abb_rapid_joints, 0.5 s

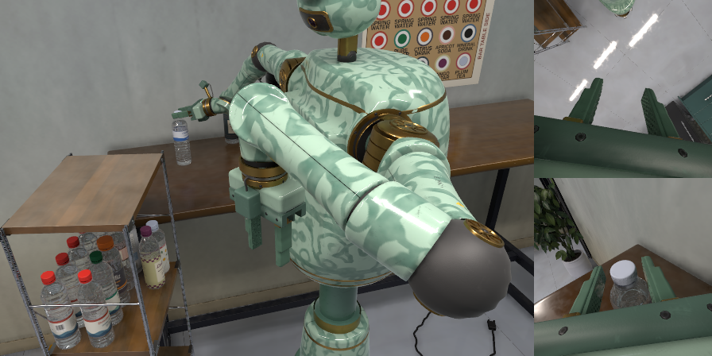R joints 0 93 -62 59 -70 -45 37, 316 -839 1264, 84 -49 -24, -50 -87 1, 47. L joints 103 75 -76 140 -115 132 -132, 252 288 1429, -1 1 -100, -47 88 1, 50. Torso joints 644. Base. Camera 379 815 1839, -21 -86 -47, -97 25 -3
T_ROB_R: MoveAbsJ [-0.5,92.5,-62.0,58.9,-70.1,-45.4,37.4], vmax, fine, tool0;
T_ROB_R: g_MoveTo 47.3;
T_ROB_L: MoveAbsJ [102.9,74.6,-76.0,139.8,-115.1,131.9,-131.5], vmax, fine, tool0;
T_ROB_L: g_MoveTo 50.2;
Set_torso [643.9];
Set_base [0.0,0.0,0.0];

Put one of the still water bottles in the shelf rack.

T_ROB_R: MoveAbsJ [0.6,90.6,-60.2,55.9,-74.5,-42.9,38.6], vmax, fine, tool0;
T_ROB_R: g_MoveTo 20.3;
Set_base [0.0,0.2,0.0];
